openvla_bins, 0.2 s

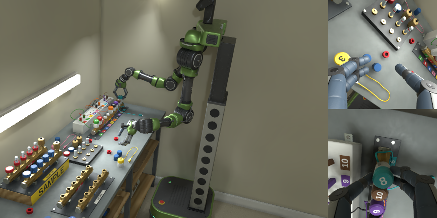R -356 -97 2545, -9 91 41, 100 8 3, 28, tips 0 -23 144, 12 22 145, -12 22 146. L -261 181 1892, -64 63 44, -28 -73 62, 50, tips 0 34 146, 12 -33 147, -12 -33 146. Base. Camera 1119, 10 -90 -41

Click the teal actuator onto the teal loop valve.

127 137 132 128 128 128 25 128 128 128 128 128 128 128 128 128 128 128 128 128 128 128 102 128 128 128 128 128 128 128 128 128 128 128 128
